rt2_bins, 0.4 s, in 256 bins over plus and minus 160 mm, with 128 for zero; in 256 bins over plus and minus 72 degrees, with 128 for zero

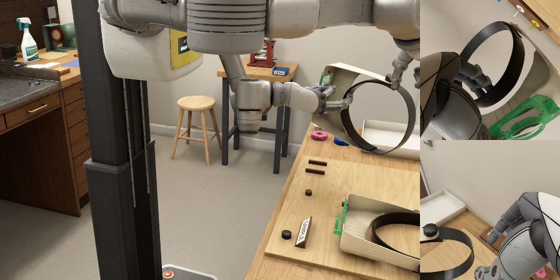R 656 -67 1220, -24 45 -86, 90 44 -1, 21, tips 14 25 134, 17 77 135, 7 47 80, -11 43 71. L 499 110 1129, 58 80 13, -81 56 16, 66, tips 12 -9 134, 26 -90 135, 7 -93 136, -11 -47 60. Base. Camera 571 -1009 1466, -33 85 -40, 93 36 0

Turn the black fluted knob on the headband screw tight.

0 75 87 79 111 110 158 205 128 128 128 128 128 128 128 128 128 128 128 128 125 116 105 61 121 139 128 128 128 128 128 128 128 128 128 128 128 128 128 128 128 128
